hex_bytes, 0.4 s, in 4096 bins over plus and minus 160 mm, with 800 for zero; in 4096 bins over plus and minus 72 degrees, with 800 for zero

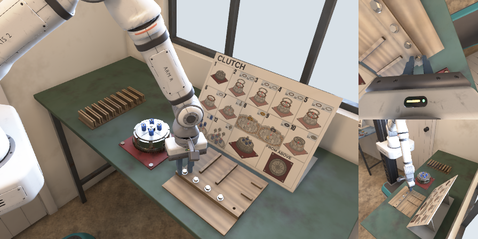R 21 635 559, -1 100 0, -96 -1 -28, 22. Camera 672, 0 62 78, 100 -1 0

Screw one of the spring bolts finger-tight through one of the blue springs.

7FC80680B800800800FFF
